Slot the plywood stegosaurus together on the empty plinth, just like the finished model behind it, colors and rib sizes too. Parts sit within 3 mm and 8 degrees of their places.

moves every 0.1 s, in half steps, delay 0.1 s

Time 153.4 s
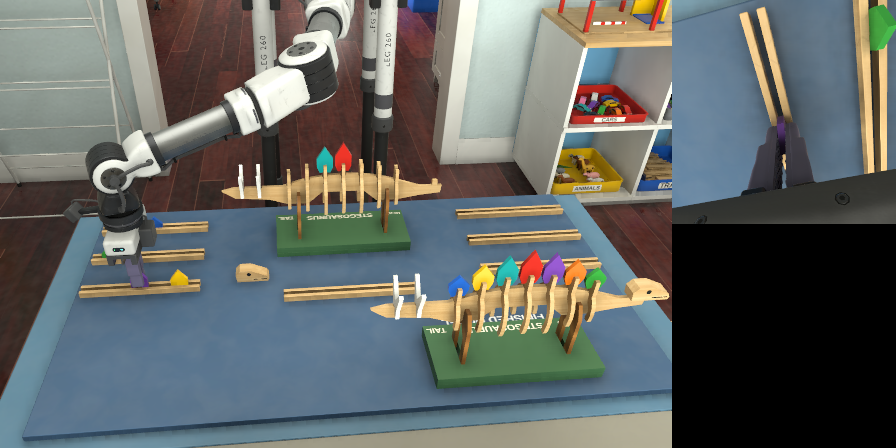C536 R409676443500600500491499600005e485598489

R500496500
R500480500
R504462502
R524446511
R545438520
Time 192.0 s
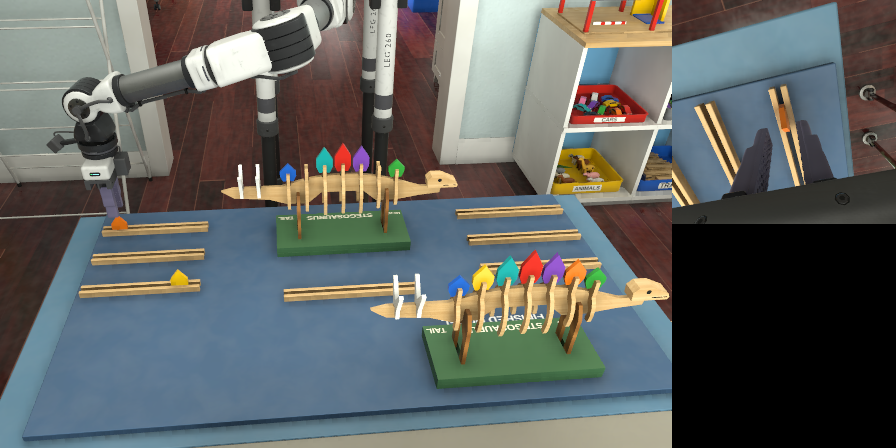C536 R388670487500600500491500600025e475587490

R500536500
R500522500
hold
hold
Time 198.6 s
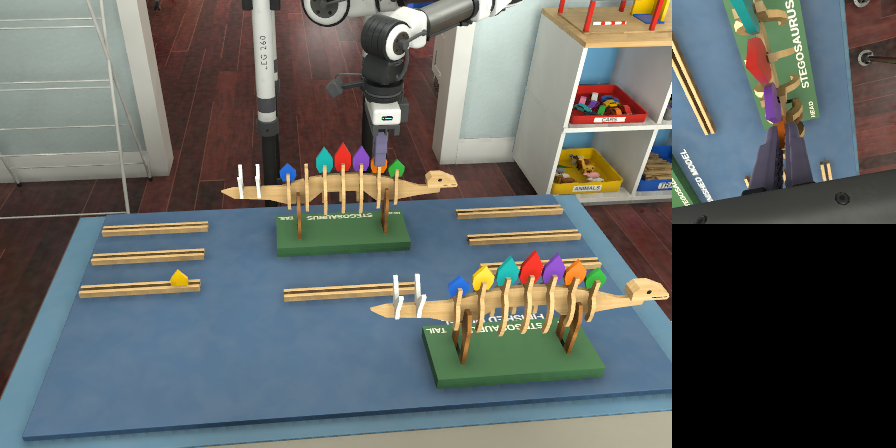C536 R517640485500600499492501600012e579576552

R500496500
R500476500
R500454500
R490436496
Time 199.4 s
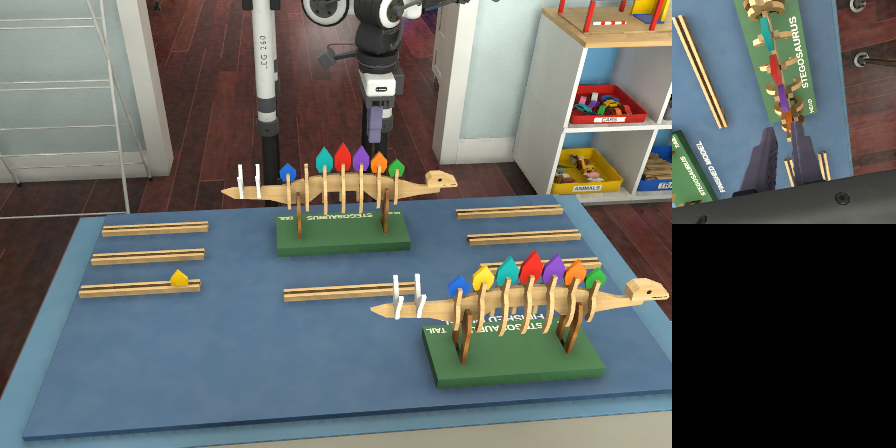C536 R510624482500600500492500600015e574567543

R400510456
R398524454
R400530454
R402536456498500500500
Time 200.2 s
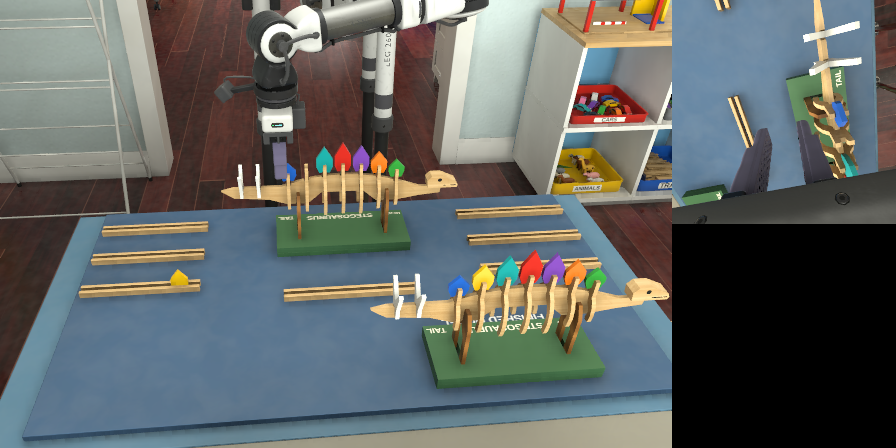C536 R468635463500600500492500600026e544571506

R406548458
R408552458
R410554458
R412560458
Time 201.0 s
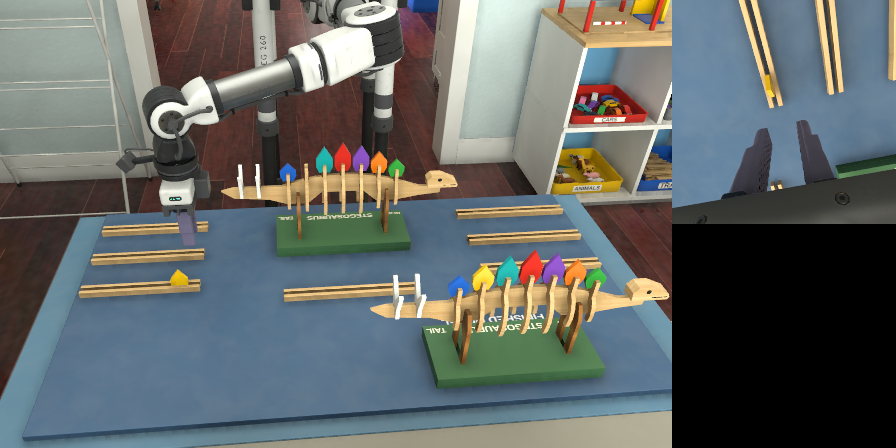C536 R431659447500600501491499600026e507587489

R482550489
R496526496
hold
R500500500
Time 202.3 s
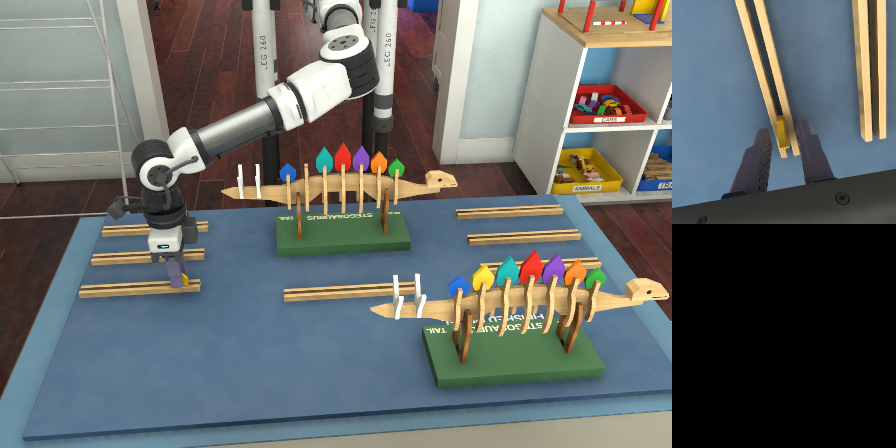C536 R427676445500600500491500600026e503595489

R500500500500500502474
hold
hold
hold
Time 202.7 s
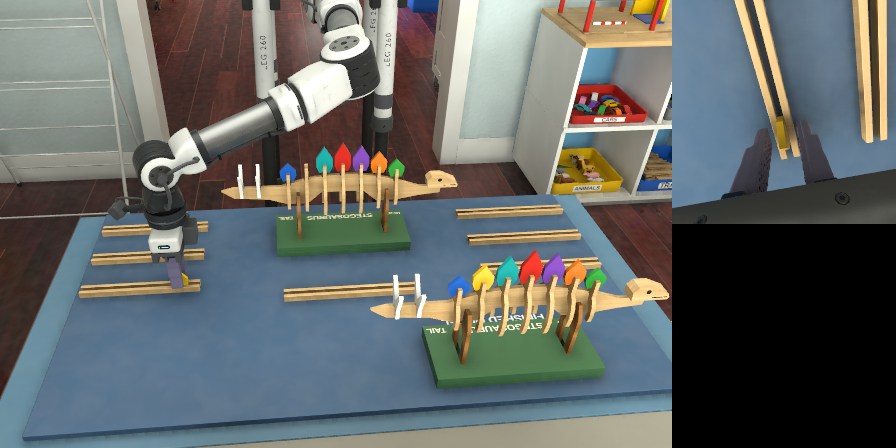C536 R427676445499600500491500600026e503596489

hold
hold
R500496500
R500476500
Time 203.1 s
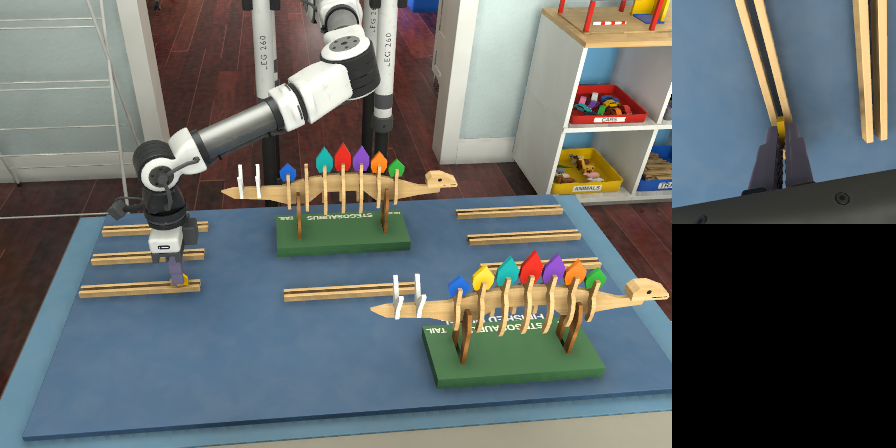C536 R427676445499600500491500600005e503596489

R502452502
R514424509
R527408517
R545406528
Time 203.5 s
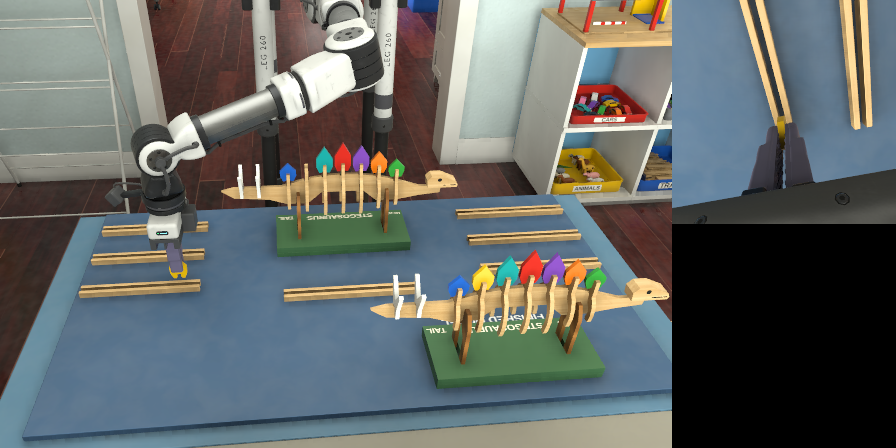C536 R428664446499600500492500600005e509587489

R558414538
R572426547
R578436553
R584444556
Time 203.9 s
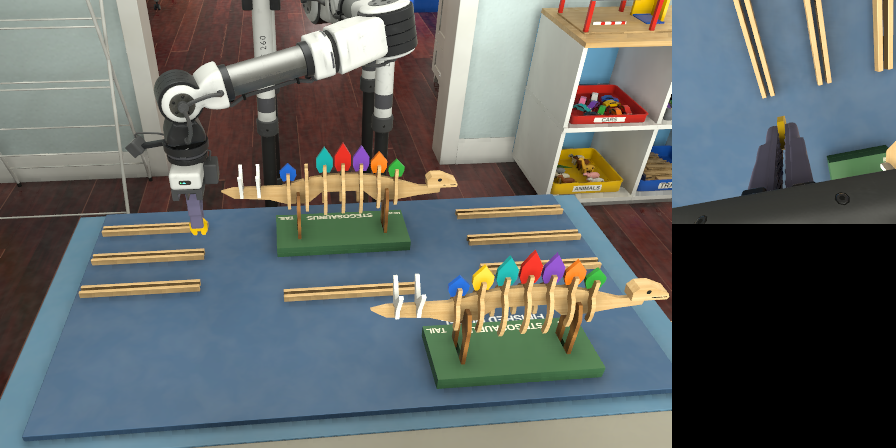C536 R442647455499600499492501600005e526576495

R586452558
R588456560
R590458560
R592458560e583480568
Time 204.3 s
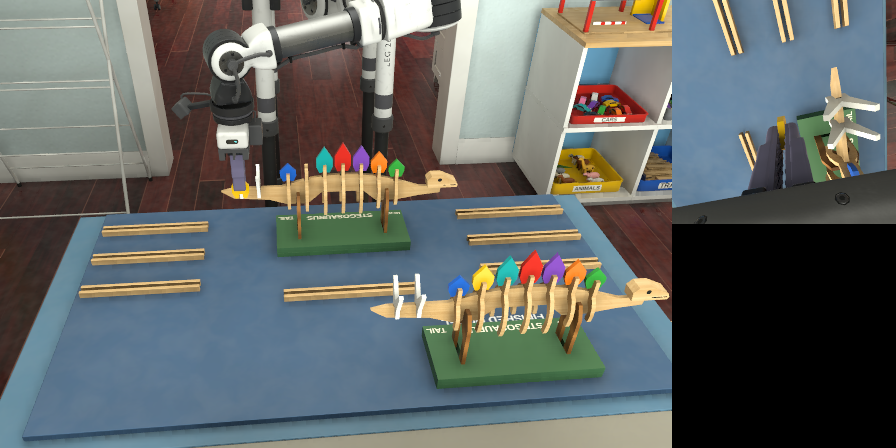C536 R460637467499600499492501600005e545569507

R590460560
R584470556
R574484549
R551506532
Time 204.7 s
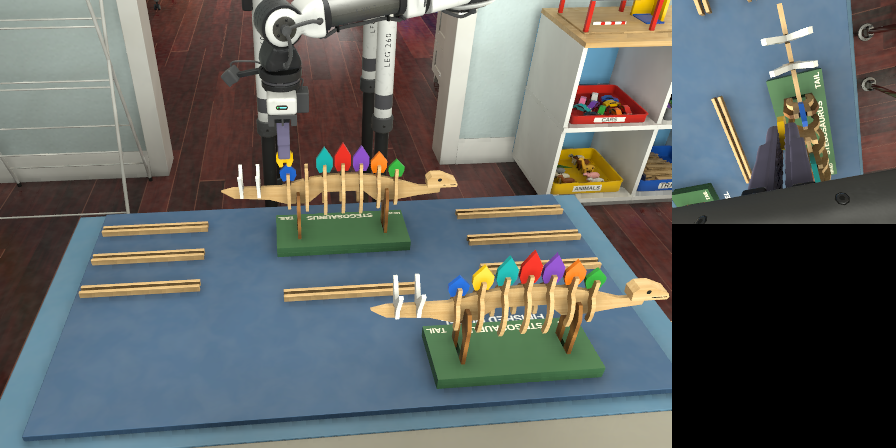C536 R478630479500600499492501600005e560566522

R527520517
R510518506
R504506502
hold
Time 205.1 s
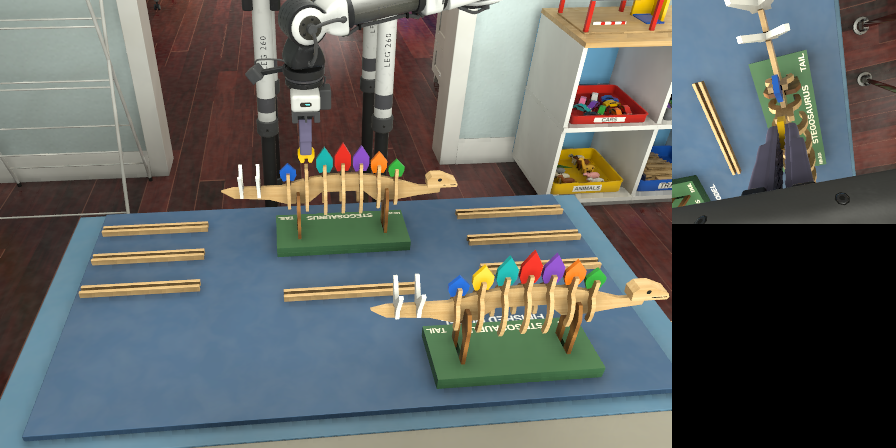C536 R483632482500600499492501600005e563567525

R500500500
R498502500
R498508500
R498516502
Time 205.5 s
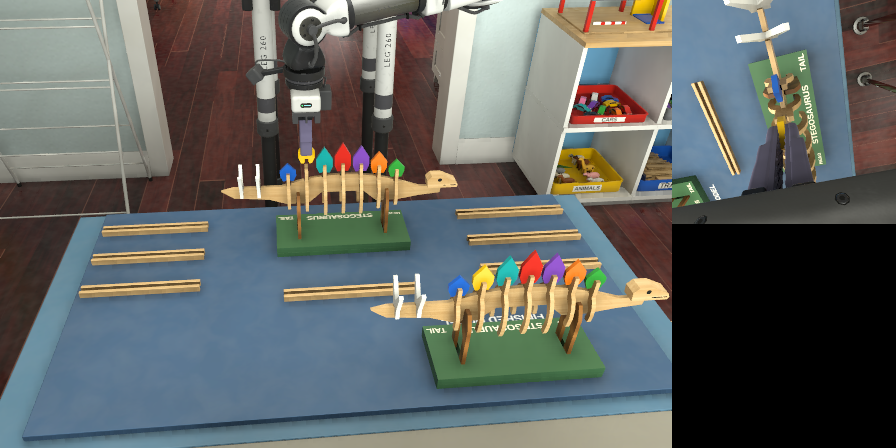C536 R483633482500600500492500600005e563568525

R500520502
R500520500
R500518500
R500518500
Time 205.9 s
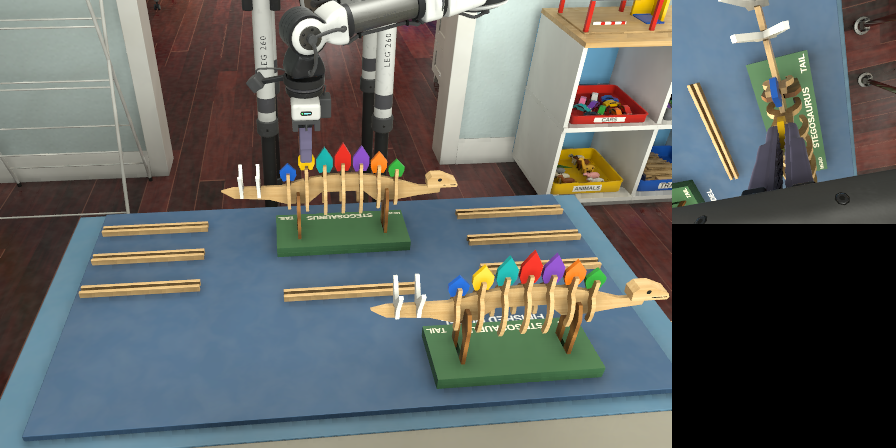C536 R483637482500600499492500600005e563570525

R500516500
R500514500
R500510500
hold
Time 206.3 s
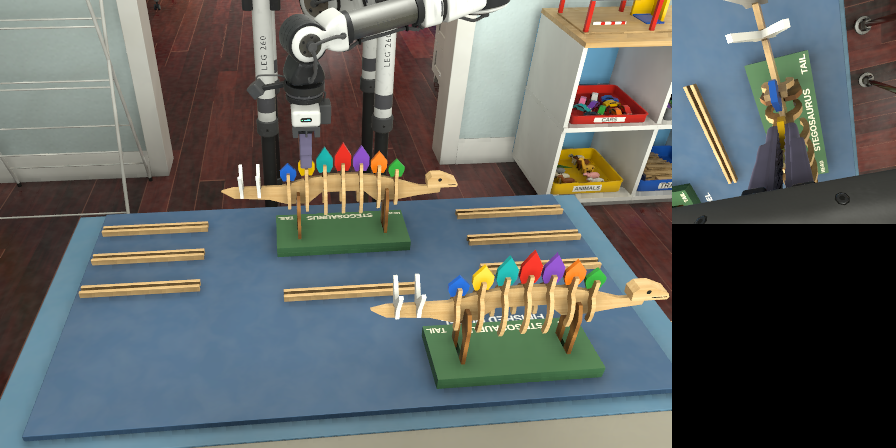C536 R483639482500600499492501600005e564571524

R500504500
hold
hold
R500502500
R500502500502500500510
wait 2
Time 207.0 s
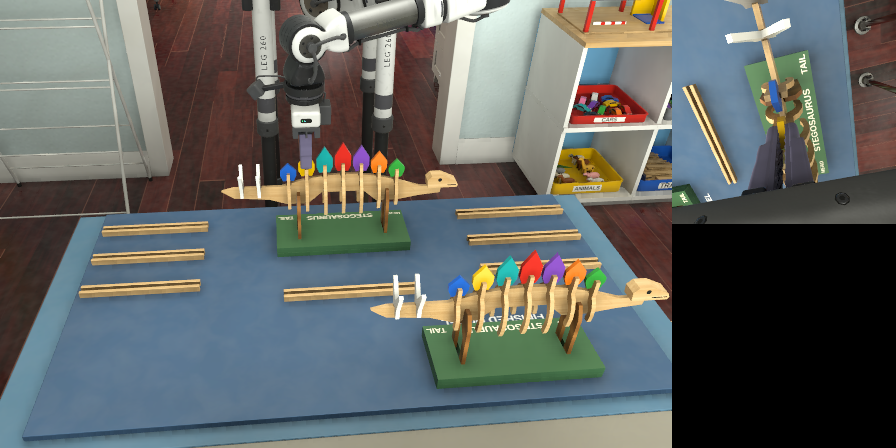C536 R483639482500600500492500600006e563571524

hold
R500496500
R500480500
R500462498500500500540
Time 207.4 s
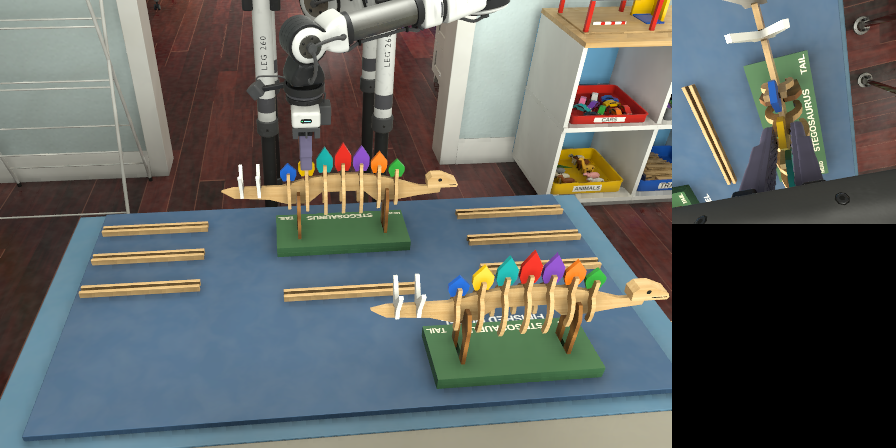C536 R483638482500600500492500600015e563570524

R506438496498500500540
R512422493500500500531
R525422485
R533432479
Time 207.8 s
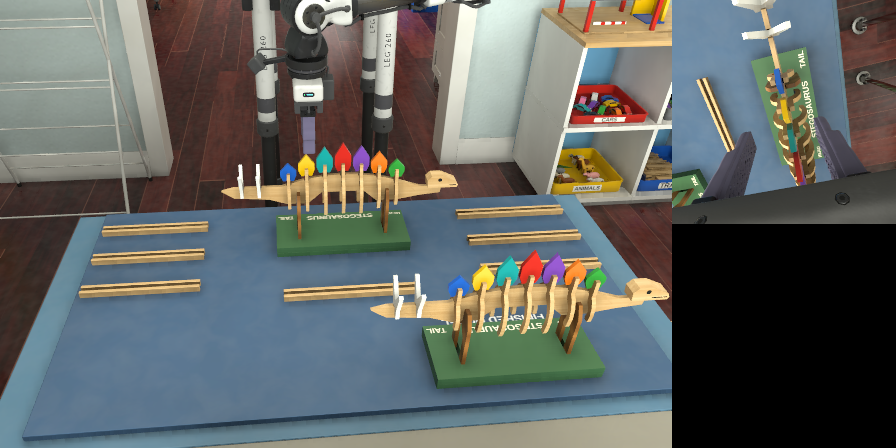C536 R486623481500600500492500600060e564564528

R533450481
R525468487
R512486495
R504496498
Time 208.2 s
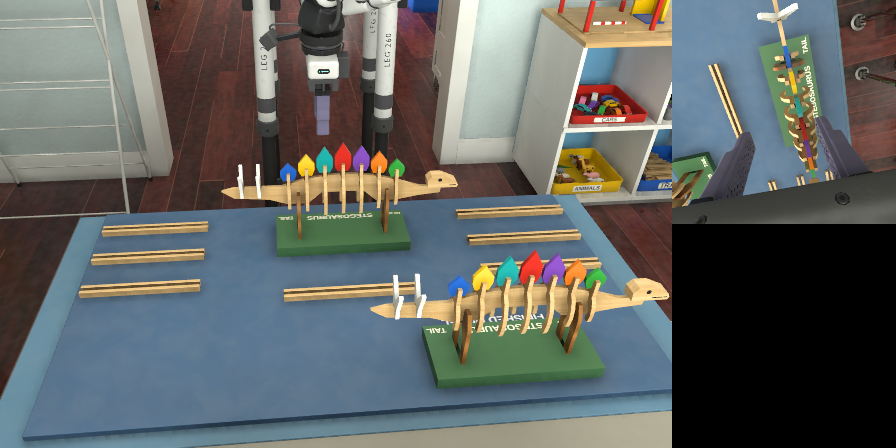C536 R491616478500600500492500600060e565562531

hold
hold
hold
hold
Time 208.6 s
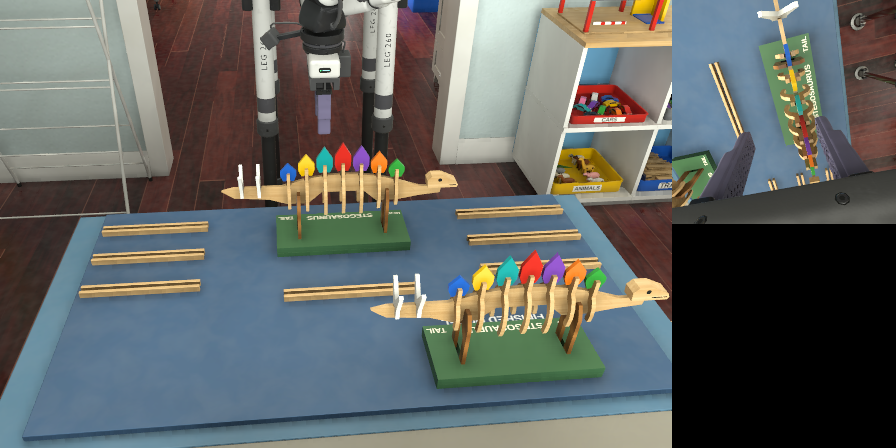C536 R491616478500600500492500600060e565561531

hold
hold
hold
hold
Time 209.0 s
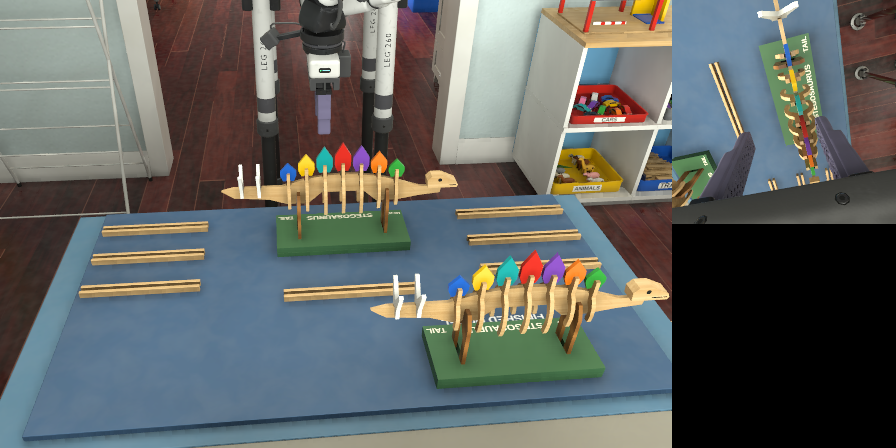C536 R491616478500600500492500600060e565561531

done
